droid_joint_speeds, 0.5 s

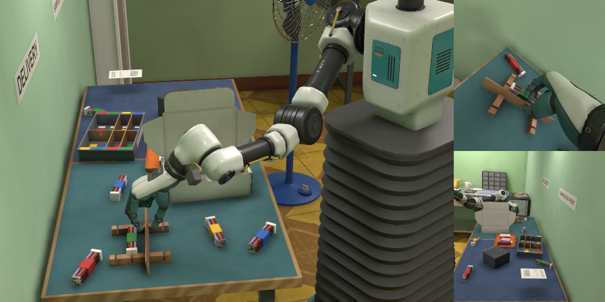R joints 54 -17 47 -41 -67 46, 710 -120 67, 9 -6 -99, 86 -50 11, 16, tips 15 31 125, 24 62 126, 7 62 125, -10 40 66, -22 39 60. Torso joints 299. Base. Camera 1311 976 881, -54 -71 -46, -80 61 -1

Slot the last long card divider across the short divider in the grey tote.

[-0.04, 0.03, -0.10, -0.02, 0.11, 0.09, 0.83, 0.000, 0.000, 0.000, 0.000, 0.000, 0.000, 0.000, 0.000, 0.000, 0.000, 0.000, 0.000, 0.000, 0.000, 0.000, 0.000, 0.000, 0.000, 0.000]
